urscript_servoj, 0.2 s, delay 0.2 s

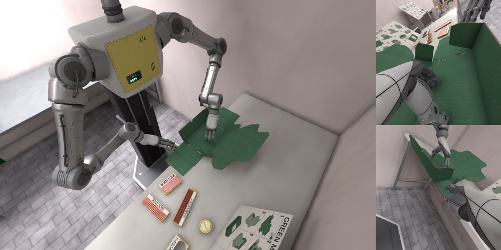R joints 21 39 -120 112 -47 -68 99, 170 -67 812, 8 7 -99, 78 62 11, 39, tips 31 105 101, 29 155 104, 4 166 110, -19 157 105. L joints 10 60 -73 114 16 -23 19, 352 219 818, 0 -1 -100, -50 87 -1, 71, tips 11 -5 133, 24 -92 135, 6 -92 135, -11 -94 131. Torso joints 920. Base. Camera 725 -344 1723, -45 45 -77, 75 66 -5
servoj([0.3618, 0.6834, -2.0943, 1.9547, -0.8281, -1.1837, 1.7319]) # right
rq_move(158) # right
set_thumb([0.031, 0.105, 0.101]) # right
set_index([0.029, 0.155, 0.104]) # right
set_middle([0.004, 0.166, 0.110]) # right
set_ring([-0.019, 0.157, 0.105]) # right
servoj([0.1789, 1.0491, -1.2723, 1.9903, 0.2757, -0.3991, 0.3248]) # left
rq_move(81) # left
set_thumb([0.011, -0.005, 0.133]) # left
set_index([0.024, -0.092, 0.135]) # left
set_middle([0.006, -0.092, 0.135]) # left
set_ring([-0.011, -0.094, 0.131]) # left
set_torso([0.920])
set_base([0.000, 0.000, 0.0000])

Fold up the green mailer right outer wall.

servoj([0.1410, 0.5432, -2.0187, 1.7902, -0.9396, -1.4020, 1.8550]) # right
rq_move(159) # right
set_thumb([0.030, 0.105, 0.100]) # right
set_index([0.030, 0.154, 0.105]) # right
set_middle([0.005, 0.165, 0.110]) # right
set_ring([-0.019, 0.156, 0.105]) # right
servoj([0.1742, 1.0320, -1.2774, 1.9557, 0.2747, -0.3902, 0.3164]) # left
rq_move(88) # left
set_thumb([0.012, -0.009, 0.134]) # left
set_index([0.024, -0.093, 0.135]) # left
set_torso([0.919])
set_base([0.000, 0.000, 0.0001])
